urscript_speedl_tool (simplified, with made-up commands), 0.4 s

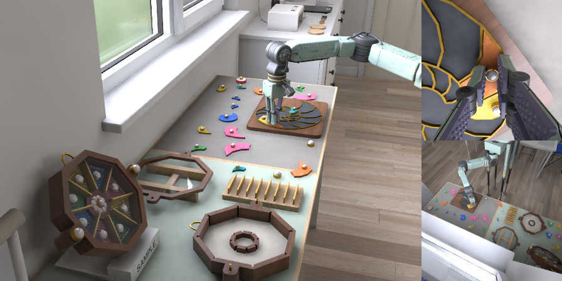R 230 714 1584, 0 100 0, -83 0 -55, 12. Base. Camera 756, 0 45 89, 100 0 0

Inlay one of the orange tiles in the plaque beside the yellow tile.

speedl(in_tool([0.000, 0.000, 0.001, 0.00, 0.00, 0.00]), a=5)
rq_move(197)
set_base([0.000, 0.000, 0.000])
